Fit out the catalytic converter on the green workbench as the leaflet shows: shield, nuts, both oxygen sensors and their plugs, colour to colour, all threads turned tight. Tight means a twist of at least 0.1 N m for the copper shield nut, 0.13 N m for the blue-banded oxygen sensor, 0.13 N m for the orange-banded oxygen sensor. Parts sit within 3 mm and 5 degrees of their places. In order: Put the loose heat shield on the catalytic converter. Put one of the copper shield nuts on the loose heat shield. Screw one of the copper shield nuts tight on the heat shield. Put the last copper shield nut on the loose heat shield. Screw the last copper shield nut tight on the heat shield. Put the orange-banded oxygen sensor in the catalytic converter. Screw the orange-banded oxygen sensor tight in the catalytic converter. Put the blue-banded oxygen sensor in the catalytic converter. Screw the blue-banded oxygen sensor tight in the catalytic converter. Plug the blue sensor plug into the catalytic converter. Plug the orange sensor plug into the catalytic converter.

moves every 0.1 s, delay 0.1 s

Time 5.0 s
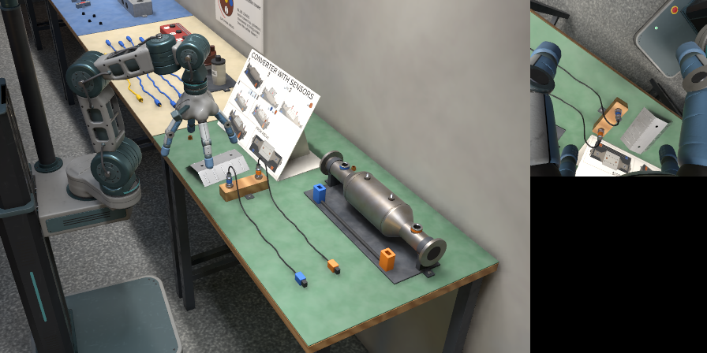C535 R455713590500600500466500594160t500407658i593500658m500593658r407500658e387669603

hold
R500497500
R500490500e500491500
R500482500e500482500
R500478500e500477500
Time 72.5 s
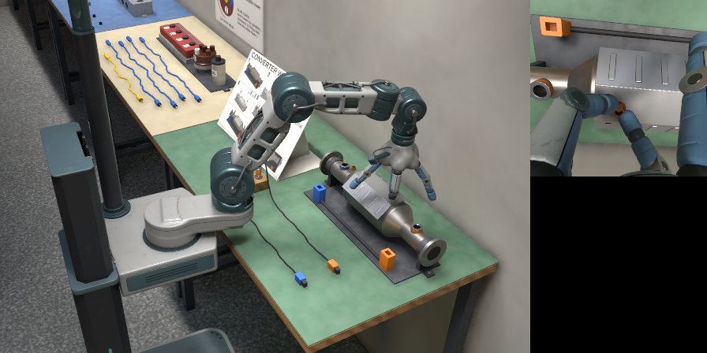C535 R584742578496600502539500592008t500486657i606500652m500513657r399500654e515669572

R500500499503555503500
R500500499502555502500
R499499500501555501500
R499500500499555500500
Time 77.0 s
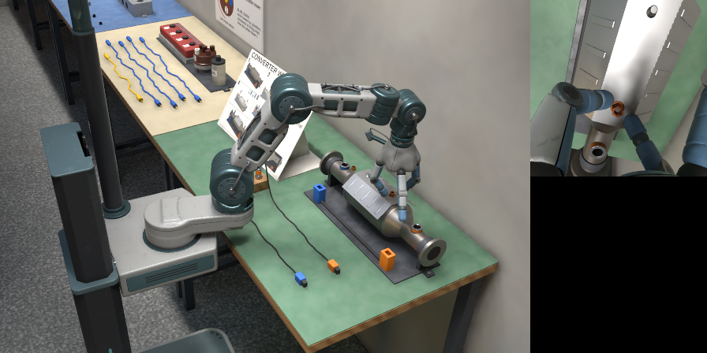C535 R584742578498600507598500522024t500479657i624500638m500522658r376500638e514669567

R501501500501445500500
R501501501499446499500
R500500501498446497500
R499500501498445496500
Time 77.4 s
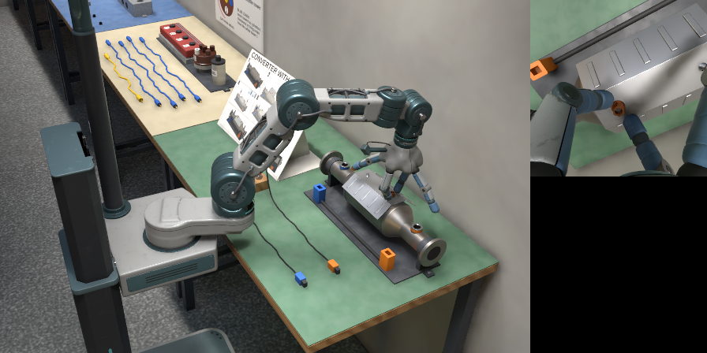C535 R584742578495600504552500585023t500479657i624500638m500521658r376500638e517670566

R499500501498445495500
R499500500499445496500
R499499500499445497500
R500500500500445499500
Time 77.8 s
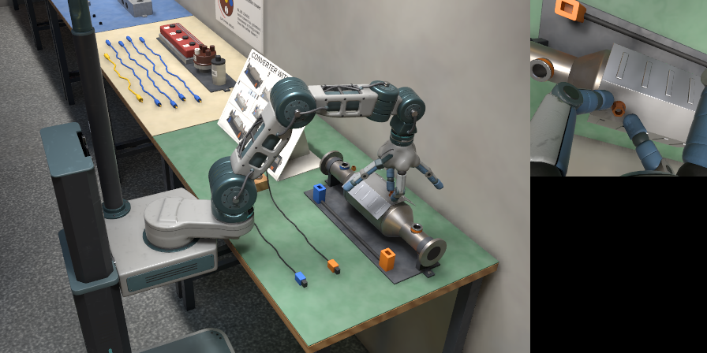C535 R584742578500600500474500597023t500479657i624500638m500521658r376500638e514669564

R500500500500445499500
R500500500501445499500
R499500500502447498500t500503501m500496500
R500500499502463499500t500504501m500494500
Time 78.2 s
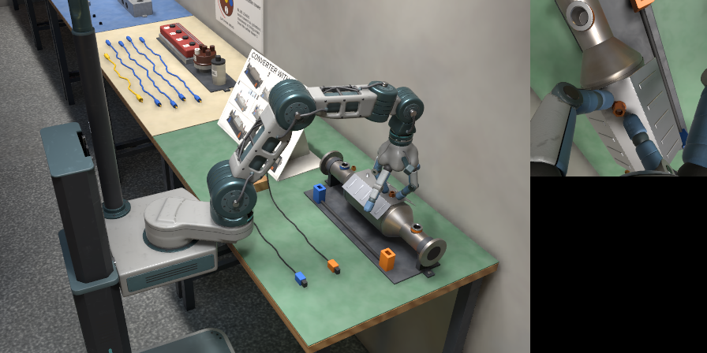C535 R584742578501600501413500549023t500479657i624500638m500521658r376500638e514669561

Rt500505500
R500500500500497500500t500506500m500494500
R500500501t500506500m500494500
Rt500506500m500499500
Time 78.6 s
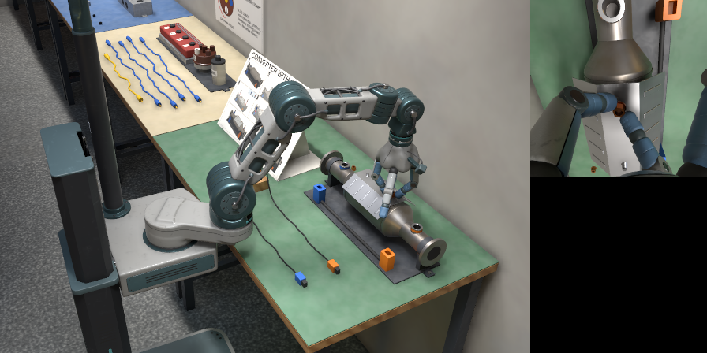C535 R584742578501600502407500536010t500485658i624500638m500515658r376500638e514669561

Rt500502498m500496498
Rt500505496i497500503m500491495r502500502
Rt500507495i493500506m500486492r505500504
Rr507500506
R500500500500502500500t500508496i493500505m500487493r507500505
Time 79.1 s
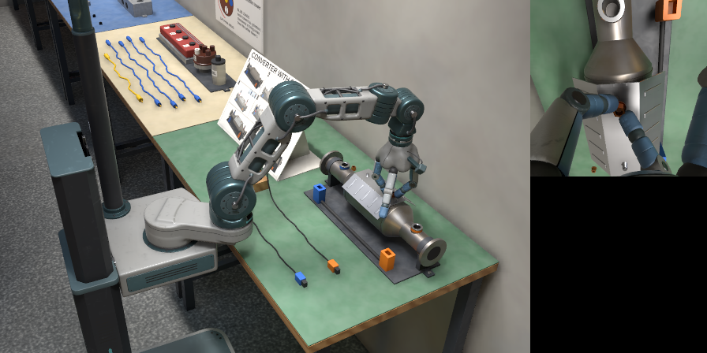C535 R584742578501600502407500537008t500487657i620500641m500514657r379500640e514669561

R500499500499518500500i493500505r507500505
R500499500498539501500i493500505r507500505
R500500500498552501500i493500505r507500505
R500500500499555501500i493500505r506500504
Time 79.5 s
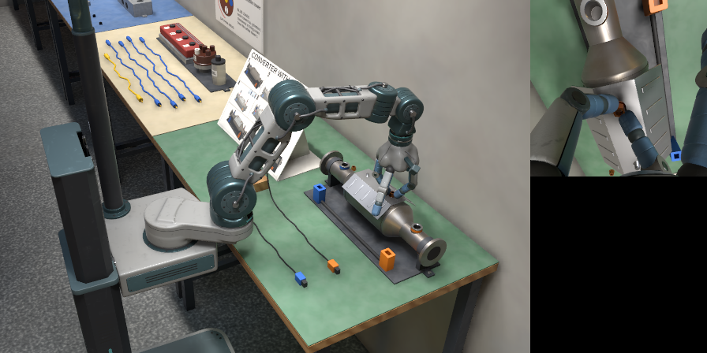C535 R584742578500600500427500568008t500487657i612500647m500514657r387500646e514669563

R500499500500555501500i493500504r506500504
R500500500500555501500i493500504r506500504
R501500500500555503500i492500504r506500503
R501500500500555504500i492500504r506500503
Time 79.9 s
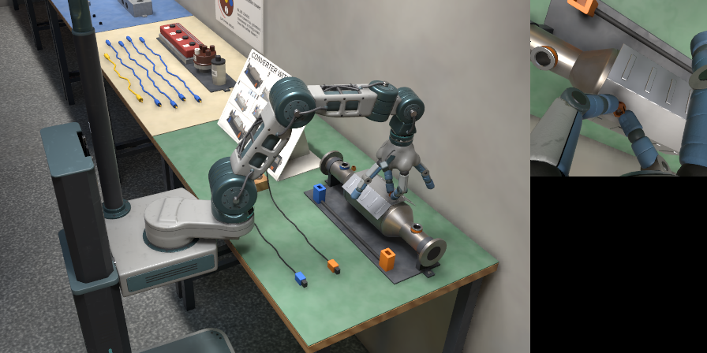C535 R584742578499600500498500600008t500486657i604500652m500514657r394500651e514669566

R501500500501555505500r506500503
R500500500503555505500
R500500499503555503500
R500500500502556502500r503500502
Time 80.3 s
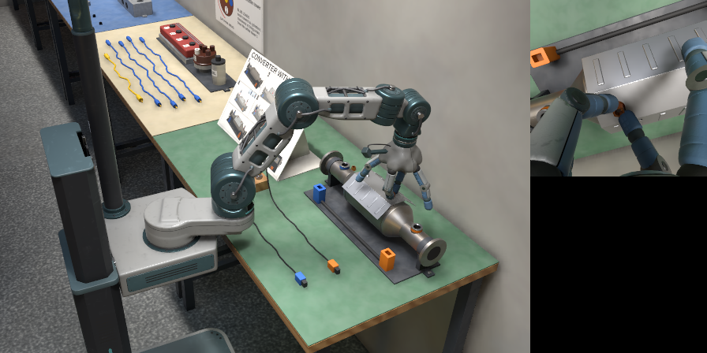C535 R584742578494600506571500571008t500486657i598500655m500513657r400500654e517670566

R499500500500556500500
R499500501497555499500
R499500501495555500500
R500500501495555501500
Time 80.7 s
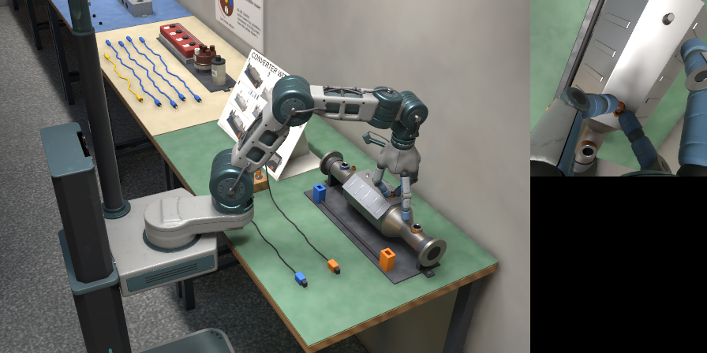C535 R584742578500600506600500498008t500486657i598500656m500513657r402500655e513668570

R500500501495555501500
R500500501496555501500
R500500501498555501500
R500500501499555501500
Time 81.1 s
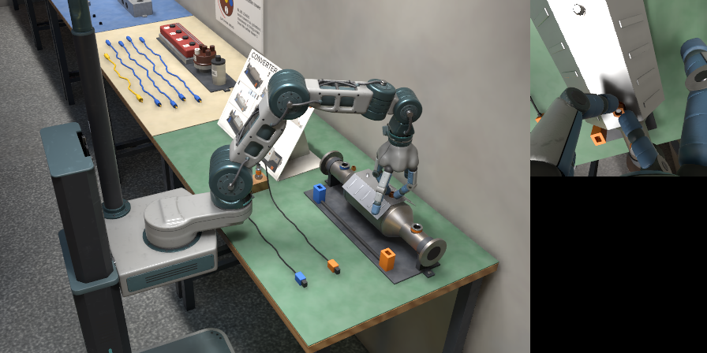C535 R584742578500600500568500426008t500486657i598500656m500513657r402500656e512668575

R501500500500555501500
R501500500500555502500
R501500500500555503500
R501500500501555505500
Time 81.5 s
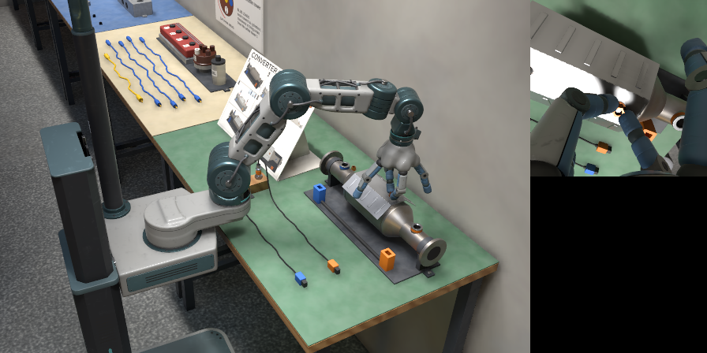C535 R584742578498600500494500400008t500486657i598500656m500513657r402500656e514670577

R501500500502553505500
R501500499503550504500
R500500499502538503500
R500501499502519501500
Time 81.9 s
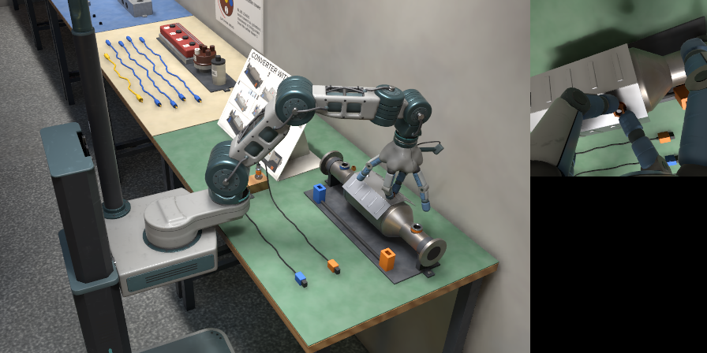C535 R584742578494600506428500430008t500487657i598500656m500514657r402500656e518673572

hold
R499501500501501500500
hold
hold
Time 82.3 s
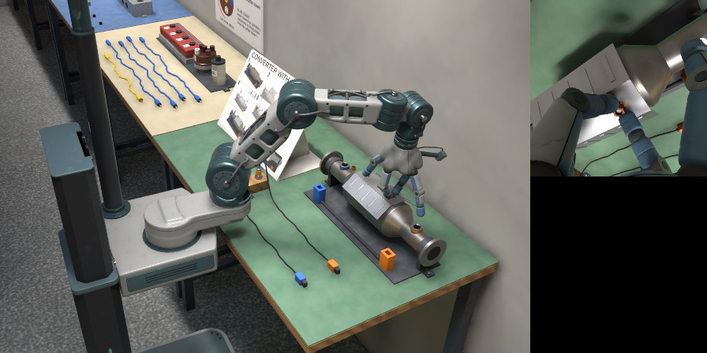C535 R584742578494600508421500438008t500487657i598500656m500514657r402500656e518673571

Rt500506497m500490495
Rt500502499m500497498
Rt500499500m500501500
Rt500497500m500504500
Rt500495500m500505500
Rt500493500i513500493m500507500r487500493
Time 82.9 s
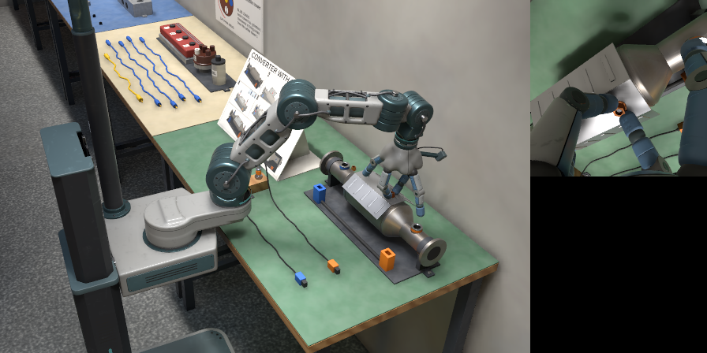C535 R584742578494600508421500438012t500485657i598500656m500516657r402500656e518673571

Rt500492500i518500489m500507500r482500489
R501500500t500493501i518500489m500506501r482500489
R501500500500497500500i516500489m500505501r484500489
R500500500499481498500t500501500i511500491m500498499r489500491
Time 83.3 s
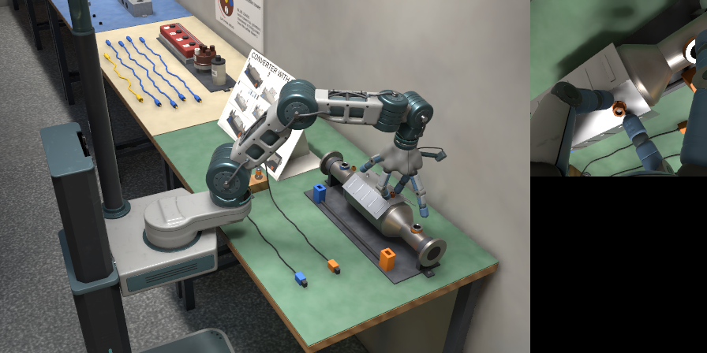C535 R584742578494599508422500438026t500477657i614500646m500522657r386500646e518673570

R500499501498464497500t500506498i503500497m500492497r497500497e491496518
R499499502497453496500t500507498i497500503r503500502e490492516
R500499501497448495500t500505498i493500505m500492497r507500505
R500499499498445495500t500504499i493500505m500494498r507500505
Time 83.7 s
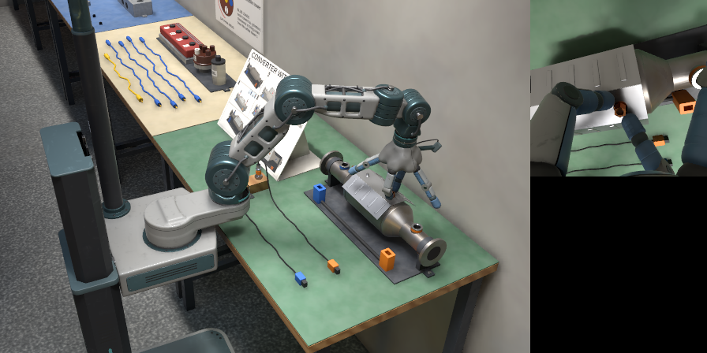C535 R584743578495600503464501407016t500482656i619500642m500517655r381500642e515670576

R500499501499444496500t500496502i506500495m500505503r494500495
R500500501500444497500m500508504
R500500500500445499500m500509504
R500500499500445499500m500504501
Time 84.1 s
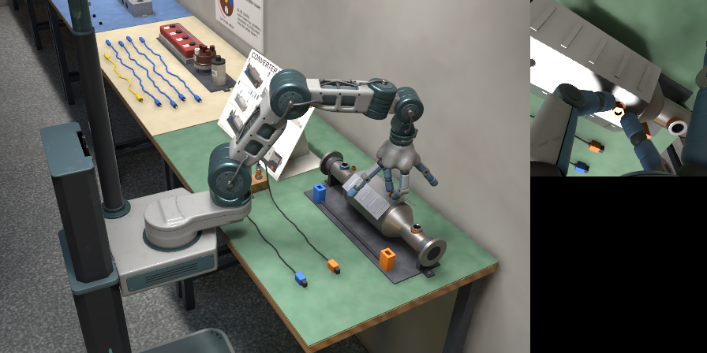C535 R584742578500600500543500410021t500480657i622500640m500520657r378500640e512668575

R500500500501445499500m500500499
R499500499503445499500m500499499
R500500499505445499500m500499500
R500500499506445499500
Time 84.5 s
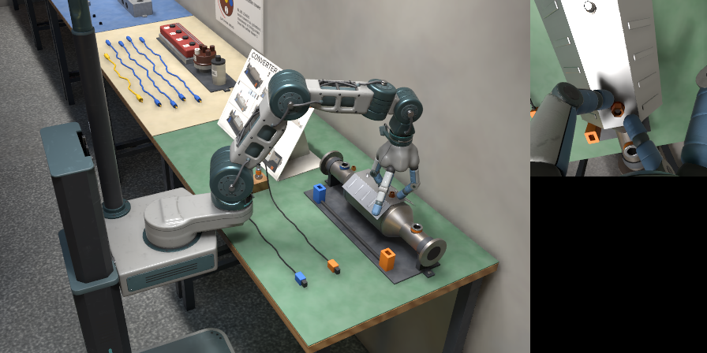C535 R584742578500600503595501468024t500479657i624500638m500521657r376500638e512668570

R501500499506445500500
R500500499504445501500
R501501499502446500500
R500501501499446499500
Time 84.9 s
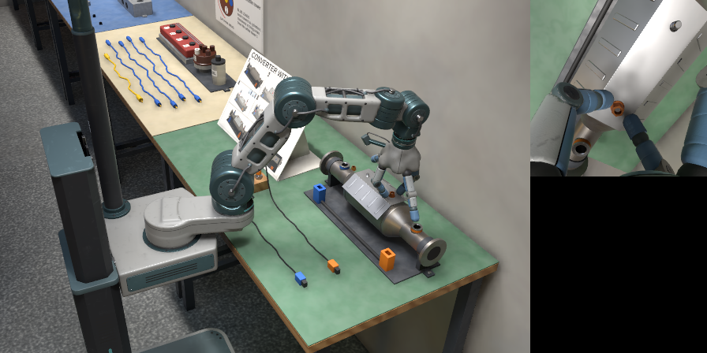C535 R584742578495600508588500547023t500479657i624500638m500521658r376500638e517670565

R499501501498445497500
R499500501497445496500
R500500500498445495500
R500500501499445495500
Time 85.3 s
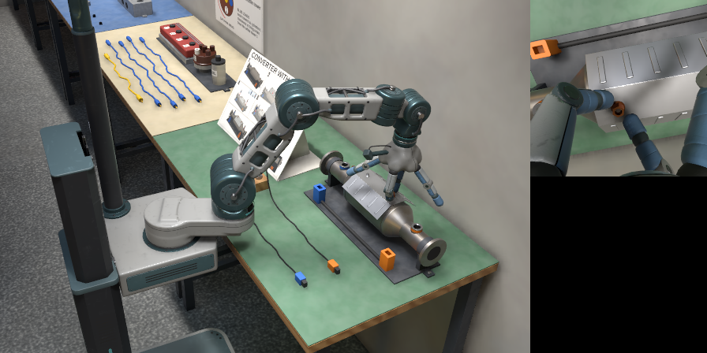C535 R584742578496600502528499596023t500479657i624500638m500521658r376500638e516669565

R499500500499445496500
R499500500500445498500
R500500500500445499500
R500500500501445499500e500503490
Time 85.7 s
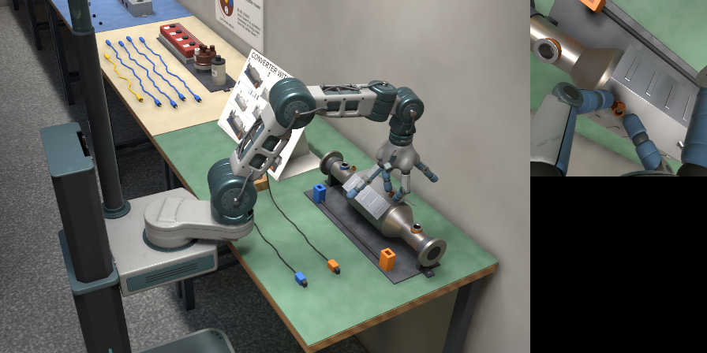C535 R584742578500600500450500587023t500479657i624500638m500521658r376500638e514669563

R500500500502446498500t500501500m500499500
R500500499502459499500t500505500m500495500
R500500500501481499500
Rt500505500m500495500
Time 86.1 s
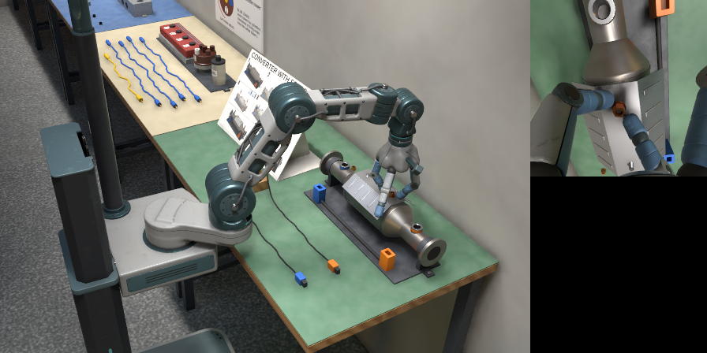C535 R584742578501600502407500537018t500481658i624500638m500519658r376500638e514670559

R500501500500500500500t500505500m500495500
Rt500505500m500495500
Rt500505500m500499500
R500501500t500502498m500495497r501500501
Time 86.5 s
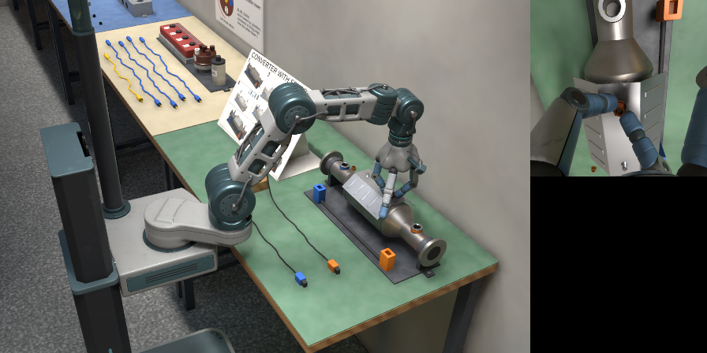C535 R584742578501600502407500536010t500486658i624500638m500515658r376500638e514670559

Rt500505496i497500502m500490494r505500504
Rt500507495i493500506m500486492r507500506
hold
R500500500499514500500i493500505m500488494r507500505
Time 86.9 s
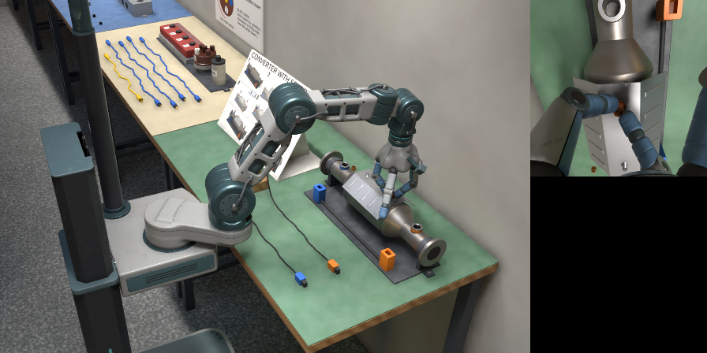C535 R584743578501600502407500536008t500487657i619500643m500514657r382500643e514670559

R500500500498536501500i493500505r507500505
R500500500498551501500i493500505r507500505
R500500500499555501500i493500505r507500505
R500500500500555501500i493500505m500489494r507500505
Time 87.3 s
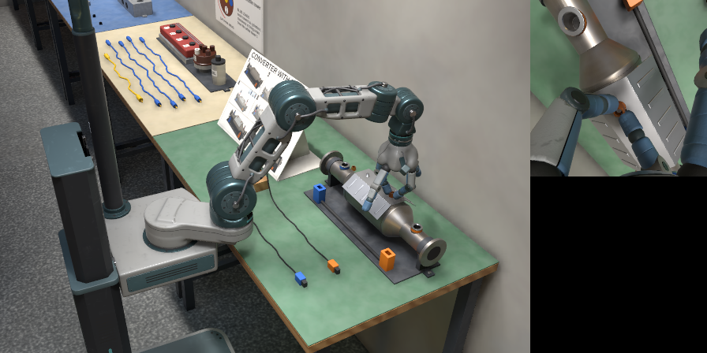C535 R584743578500600500447500585008t500486657i611500648m500514657r389500648e514669563

R500500500500555501500i493500504r507500504
R500500500499555503500i493500504r507500504
R501500500500555505500i493500504r507500504
R501500500502555506500i493500504r507500504
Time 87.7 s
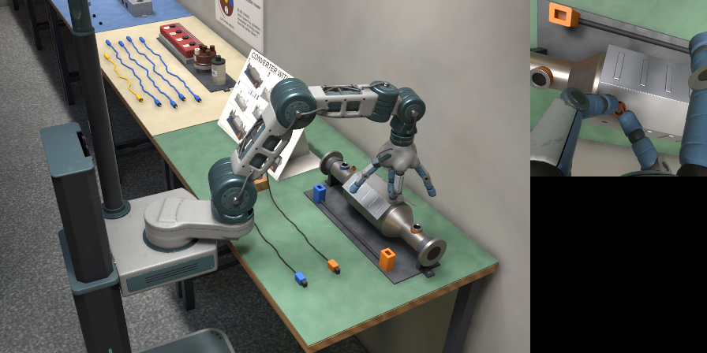C535 R584743578496600501524500597008t500486657i603500653m500514657r397500653e516670565

R500500499503555505500
R500500499503555504500
R500501500502555502500
R499501500500556500500
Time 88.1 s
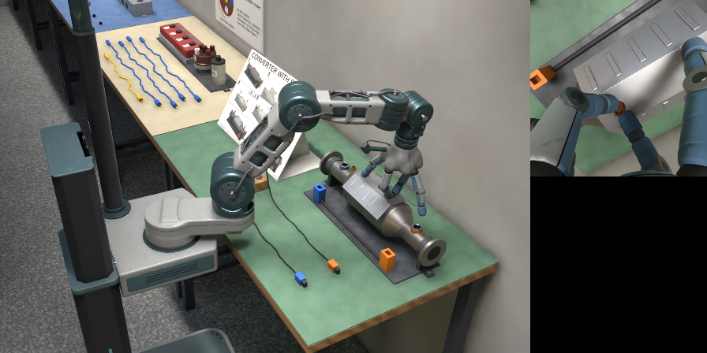C535 R584742578495600508586500550008t500486657i598500656m500513657r402500656e517671565

R499501501498556499500
R499501501496555500500
R500501501494555501500
R500500501494555502500
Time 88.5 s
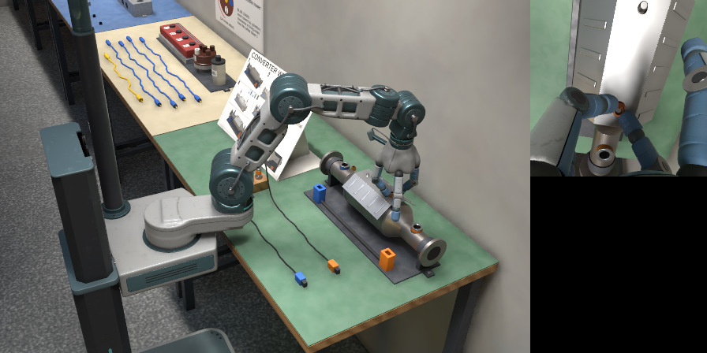C535 R584743578501600505596501472008t500486657i598500656m500513657r402500656e512668570

R500500501496555502500
R501500501497555501500
R501500501498555501500
R501500501499555501500
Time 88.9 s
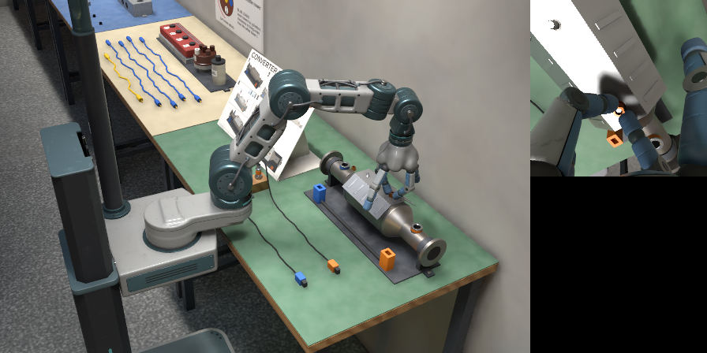C535 R584743578499600500547500412008t500486657i598500656m500514657r402500656e513669575

R501500500500555501500
R501501500500556503500
R501501500500556505500
R501501500502552505500
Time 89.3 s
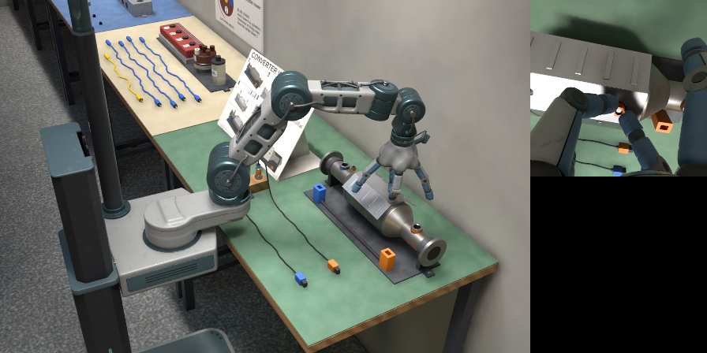C535 R584743578495600502468500405008t500487657i598500656m500514657r402500656e515671576

R501501499503548504500
R501501499503541504500
R500501499502525503500
hold
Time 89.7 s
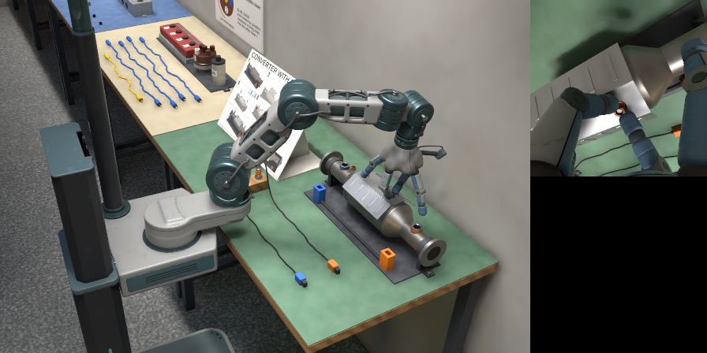C535 R584742578493599507422499437008t500487657i598500656m500514657r402500656e519674570

hold
hold
hold
Rt500506497m500489495
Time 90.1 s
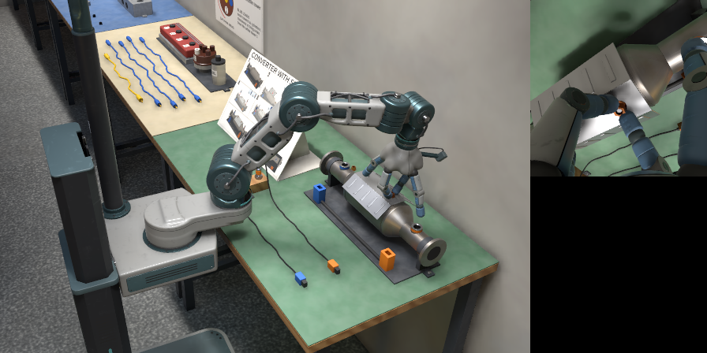C535 R584742578493599508422499438008t500487657i598500656m500514657r402500656e519674569

Rt500503499m500495498
Rt500499500m500501500
Rt500498500m500503500
Rt500496500m500505500
Rt500495500m500505500
hold
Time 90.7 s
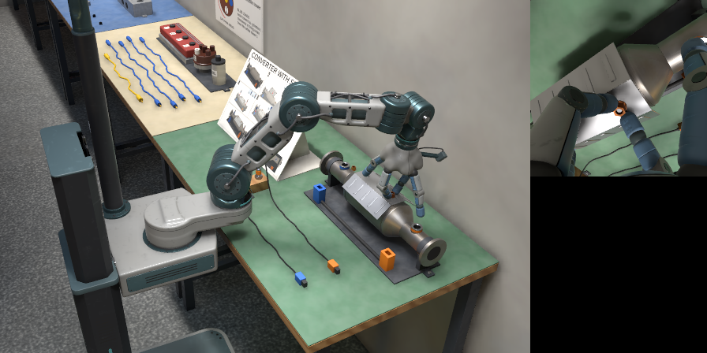C535 R584743578493599508422500438014t500484656i598500656m500517656r402500656e519674569

hold
Rt500497501m500503501
R501500500500489499500m500503501
R501500501498471497500m500503501e492494515
R500500502497458496500
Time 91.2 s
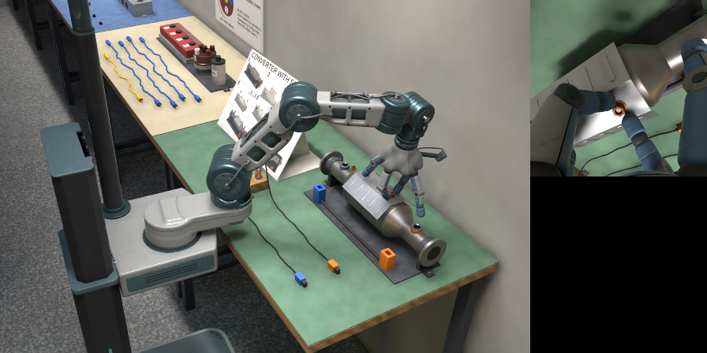C535 R584743578493599507429500430019t500481657i598500656m500519657r402500656e518673571

R499500502497450495500
R500500501498447494500m500502501
R500500500499446495500
R499500500499446496500t500501500
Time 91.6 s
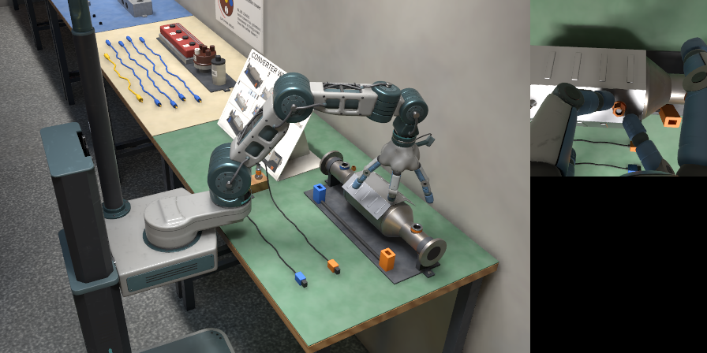C535 R584742578498600501493501400022t500480657i598500656m500521657r402500656e513669575

R500500500500446498500
R500501500500446499500
R500501500501446499500
R500501500502446499500m500500501
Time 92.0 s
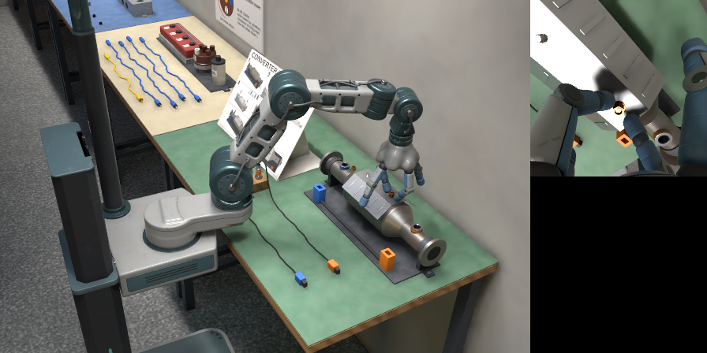C535 R584743578500600500566500425021t500481657i598500656m500521657r402500656e512668573

R500501500504446498500
R501501500505446498500
R500501499506446500500m500501500
R501501499506446501500
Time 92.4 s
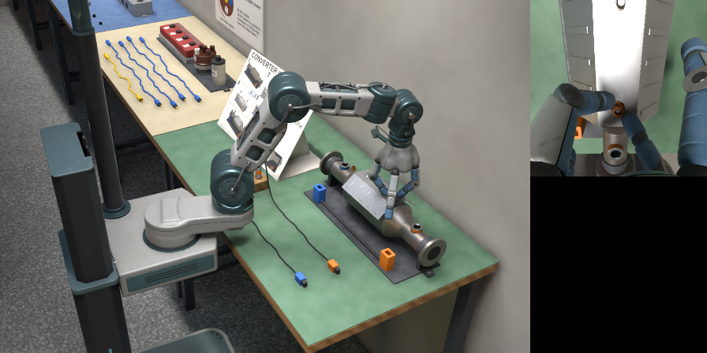C535 R584742578501600506600500493020t500481657i598500656m500520657r402500656e513668567

R501501499504446501500
R500501500502453501500t500504501i526500482m500497501r474500482
R500501501501473501500
R500501500501491501500t500504500m500496500
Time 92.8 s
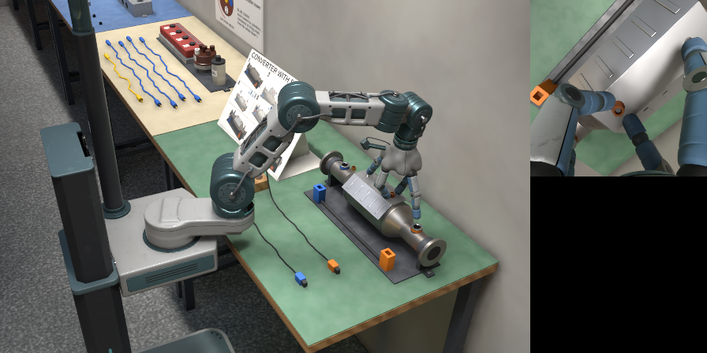C535 R584742578494599508580500560017t500483657i609500650m500519657r392500650e519672563

R500502499t500501500m500495500
R500502500500501500500m500495500
Rm500495500
Rt500502499m500498499
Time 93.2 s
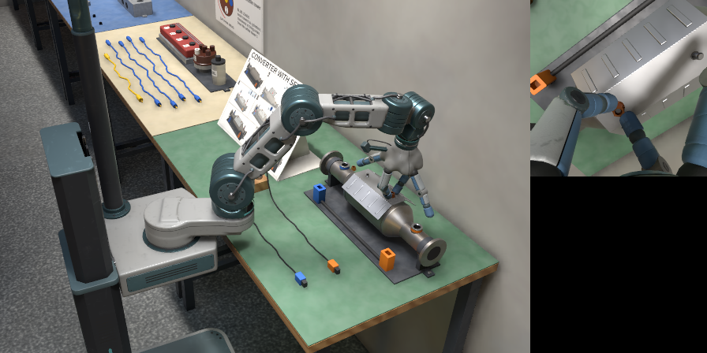C535 R584742578493599509578500563011t500485658i624500638m500515658r377500639e519672563

Rt500506497i497500503m500494496r503500502
Rt500509496i493500506m500490494r506500505
Rt500509496m500489494r507500505
R501501500500507500500t500508496i493500505r507500505
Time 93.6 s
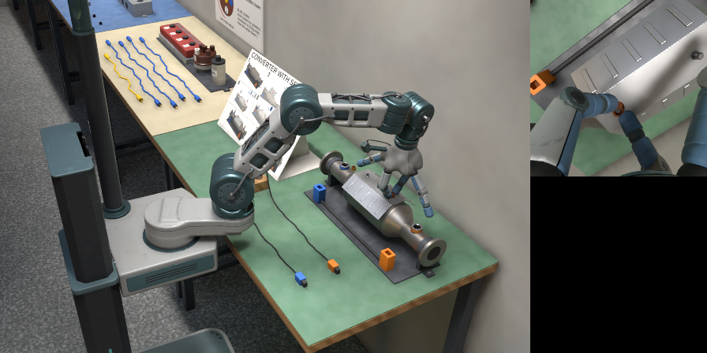C535 R584742578493599509578500563009t500486657i620500642m500514657r380500641e519672563

R501501500500527500500i493500505r507500505
R500501500499545500500i493500505r506500504
R500501500497554499500i493500505r505500504e484488508
R500501501495555500500i493500505r505500504
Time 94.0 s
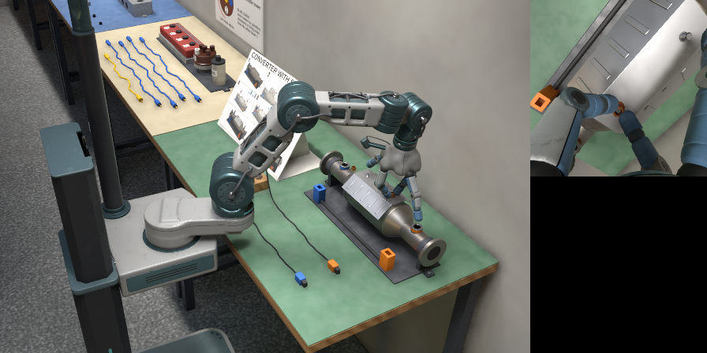C535 R584742578497599510597500524008t500486657i612500647m500513657r388500646e515669565

R500501501493555501500i493500504r505500503
R500501501493555502500i493500504r507500504
R500501500495554502500i493500504r507500504
R500501500497554501500i493500504
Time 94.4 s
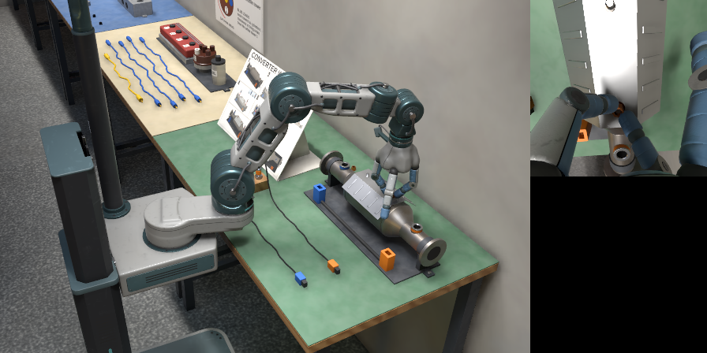C535 R584743578500600502585501447008t500486657i604500652m500513657r394500651e513668571

R500501500499554501500r504500503
R500501500499554501500r504500503
R500501500499554502500t500507497r505500503
R500501500500554503500
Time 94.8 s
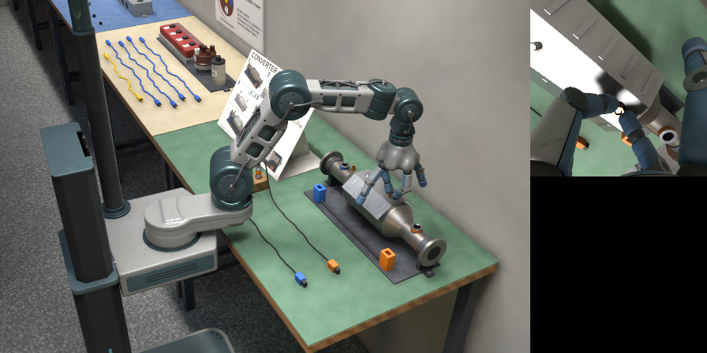C535 R584743578499600500524500403008t500487657i599500656m500514657r399500654e513669575

R501501500501554504500
R501501500501553505500
R500501500502550506500
R500501499503546505500
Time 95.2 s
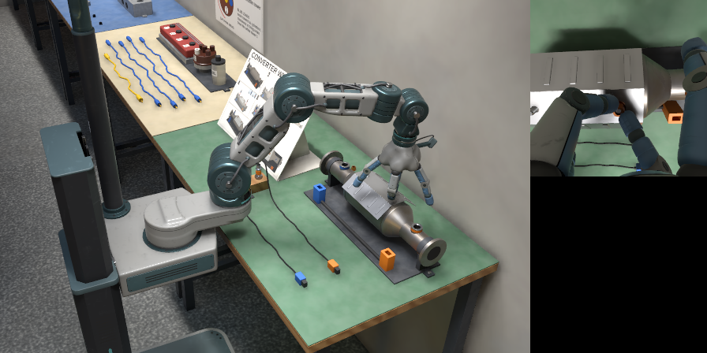C535 R584742578494600503449500414008t500487657i598500656m500514657r402500656e517672573

R500501499503531503500
R499501499502513501500
hold
Rt500505497m500490495r501500500
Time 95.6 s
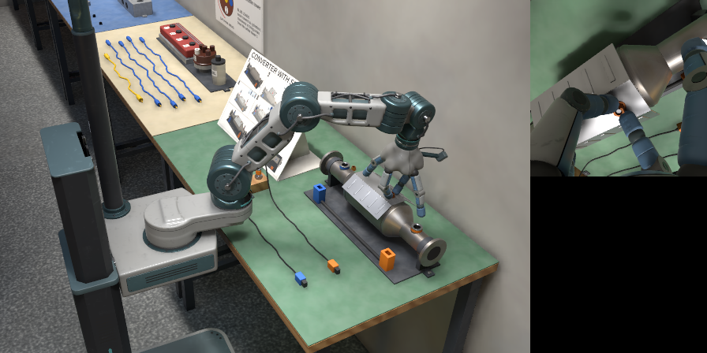C535 R584742578493599508422500438008t500487657i598500656m500514657r402500656e519673568

Rt500503499m500494497r500500499
Rt500502499m500496498r499500500
Rt500501500m500499500r499500500
Rt500499500m500502500
Rt500496500m500504500
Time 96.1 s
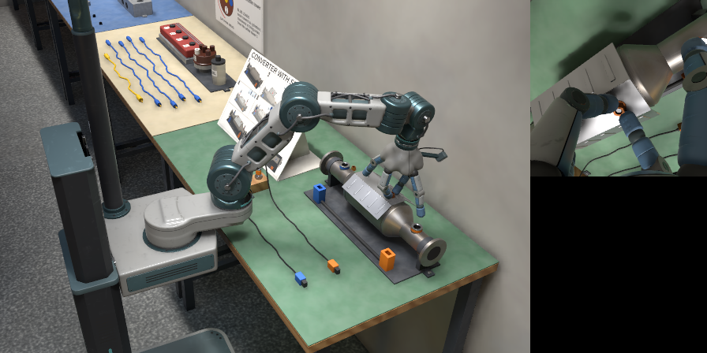C535 R584742578493599509422500438010t500486657i598500656m500515657r402500656e519673568

Rt500494500i505500498m500506500r496500498
Rt500493500i514500492m500507500r485500491
Rt500493501i519500488m500507501r482500489
Rt500494501i516500489m500506501r483500488
